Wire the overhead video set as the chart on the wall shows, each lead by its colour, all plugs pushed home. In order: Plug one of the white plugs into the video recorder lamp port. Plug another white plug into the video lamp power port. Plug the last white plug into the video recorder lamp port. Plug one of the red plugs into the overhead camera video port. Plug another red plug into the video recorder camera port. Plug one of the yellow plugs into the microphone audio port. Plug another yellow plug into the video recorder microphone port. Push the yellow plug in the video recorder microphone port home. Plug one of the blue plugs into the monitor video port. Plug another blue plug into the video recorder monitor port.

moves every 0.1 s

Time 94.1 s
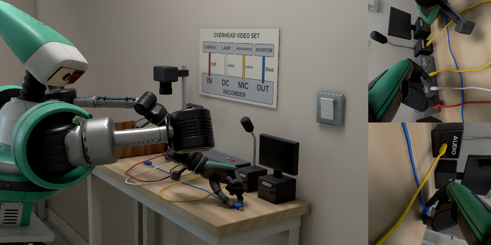C510 R535618593541565436585498553007t514530624i516561626m507543571r490540563l479539557e503554531 L501600656524587544414499551020t515478625i515430625m507457574r490460566l478461560e395560688

Rt502511497i502488496m500500497r500500497
Rm500500497r500500497l500500498
Rt501511497m500500497r500500497l500500498
hold
R499498499m500500497r500501497l500501498
R499494499
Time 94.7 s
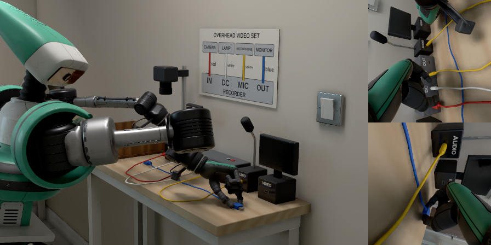C510 R534618592541565436585498553007t514530624i516561625m507544566r490541558l479540553e503554531 L501600656524587544414498551020t515478625i515430625m507457574r490460566l478461560e395560688

R500490500t501509498i501490497m500500497l500501498
R500488500t501506499i501494499m500501498r500501499l500501499
R500491500t501505499i501495499m500501500r500502500
Rr500501501l501500501
Rm500500502r500500502l501499502
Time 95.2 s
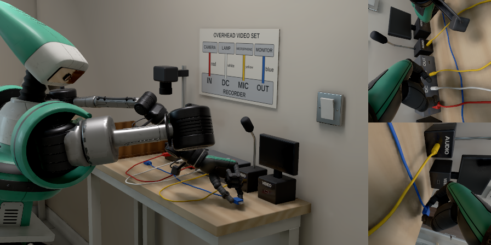C510 R534614593541565436585498553009t515530624i516562626m507545565r490542558l479541552e502553530 L501600656524587544414499551020t515478625i515430625m507457574r490460566l478461560e395560688

hold
hold
R506499494t501505499i500495498m499500502r500500501l500500501
R513499487e500496488
R519499481e500496481 L501500498501497500500
R521498479t500508498i501492498m500500499e499496479 L502501496502494500500
